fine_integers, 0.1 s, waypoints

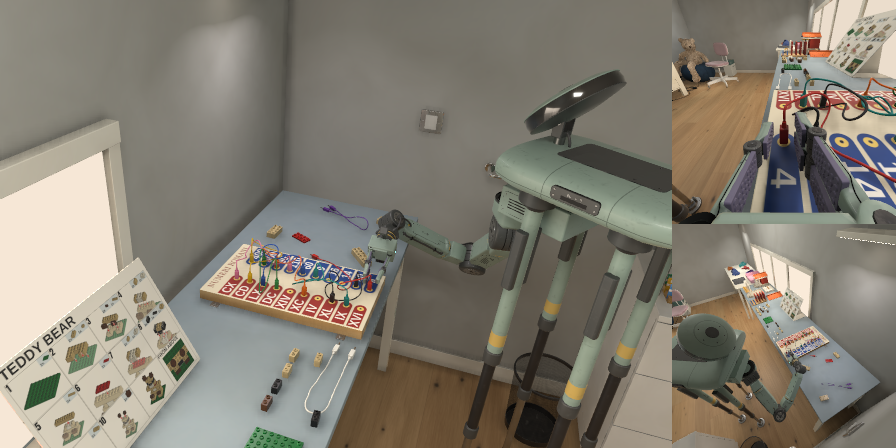R 450 323 848, -54 79 -28, 83 57 0, 26. Base. Camera -531 1322 1749, 67 -57 -47, -62 -78 7
44991,32348,84757,-8900,-16945,-6699,2632,0,0,0

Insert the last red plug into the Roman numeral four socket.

47348,30491,87757,-8878,-16928,-6690,2634,-49,-16,0
